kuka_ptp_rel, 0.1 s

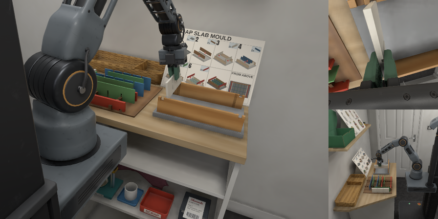R joints 12 26 101 -14 51 -5, 511 -134 129, 1 -20 -98, 2 -98 20, 8. Torso joints 505. Base. Camera -315 -343 415, 86 24 -46, 32 -94 11

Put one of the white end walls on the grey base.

PTP_REL {A1 0.76, A2 0.19, A3 -0.30, A4 1.79, A5 0.16, A6 -1.84}
GRIP(0.5)
